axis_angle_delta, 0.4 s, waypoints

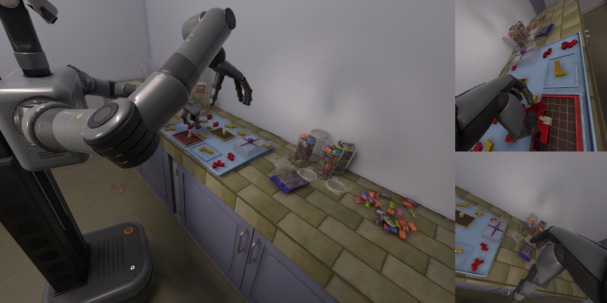R 566 -205 1119, 1 0 -100, 100 0 1, 96, tips 17 -11 123, 29 104 124, 6 105 125, -18 105 121. L 569 203 836, -1 1 -100, -83 55 1, 4, tips 17 -31 108, 25 -58 109, 6 -45 64, -14 -42 57. Base. Camera 257 -793 1345, 41 74 -54, 90 -44 8

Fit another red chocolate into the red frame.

right position: 0.0 0.0 0.0; rotation: -0.95 -0.19 -0.24 0.1; thumb: 0.0 0.0 0.1; index: 0.0 0.0 0.0; middle: 0.0 -0.1 0.0; ring: 0.0 0.0 0.0
left position: -3.4 5.3 -2.4; rotation: -0.03 0.00 -1.00 26.5; gripper: 0.0; thumb: 0.1 -0.9 -0.4; index: -0.1 0.9 -0.5; middle: 0.0 0.0 0.0; ring: 0.0 0.0 0.0
base: 0.0 0.0 0.0
